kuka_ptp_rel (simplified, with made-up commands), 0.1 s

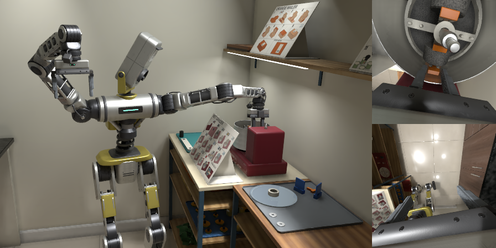R joints -22 147 46 70 -42 112 -156, 402 -279 517, 0 0 -100, 0 -100 0, 110. L joints 115 45 89 69 75 87 54, 169 709 210, 16 -4 -99, 21 98 0, 36. Torso joints 417. Base. Camera 1647 -386 749, -88 39 -27, 40 92 2

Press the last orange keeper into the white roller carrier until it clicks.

R: PTP_REL {A1 -0.05, A2 0.04, A3 0.00, A4 -0.05, A5 0.00, A6 0.00, A7 -0.02}
L: PTP_REL {A1 1.06, A2 -1.79, A3 -2.14, A4 0.01, A5 -0.74, A6 1.71, A7 0.74}
